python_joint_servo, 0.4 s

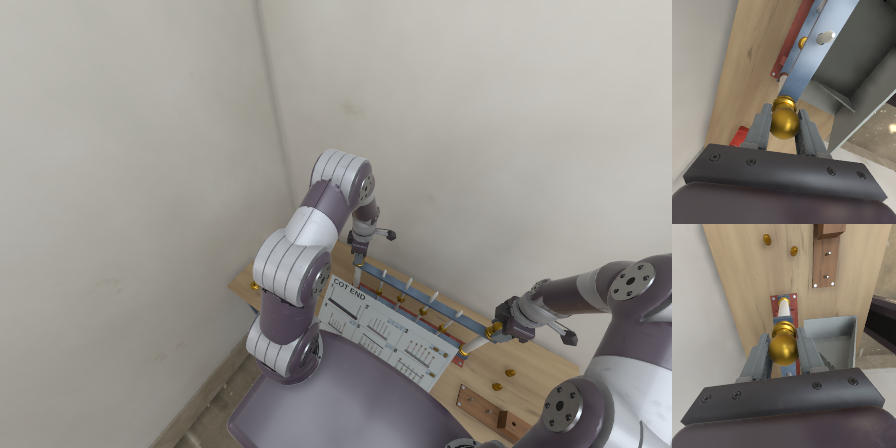R joints 7 32 19 105 0 24 -102, 432 -231 276, 0 0 -100, -100 -8 0, 36. L joints 5 24 35 94 0 28 102, 435 221 277, 0 0 -100, -96 -28 0, 35. Torso joints 863. Base. Camera 8 45 976, 55 36 -76, 55 -84 0
right.servo_j([0.119, 0.562, 0.332, 1.826, 0.008, 0.419, -1.777])
right.gripper.move(0.036)
left.servo_j([0.082, 0.412, 0.606, 1.640, -0.003, 0.482, 1.774])
left.gripper.move(0.035)
torso.move(0.863)
base.move(0.000, 0.000, 0.000)

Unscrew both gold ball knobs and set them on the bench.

right.servo_j([0.119, 0.560, 0.341, 1.812, 0.005, 0.429, -2.705])
right.gripper.move(0.026)
left.servo_j([0.077, 0.411, 0.604, 1.645, 0.003, 0.477, 2.703])
left.gripper.move(0.000)
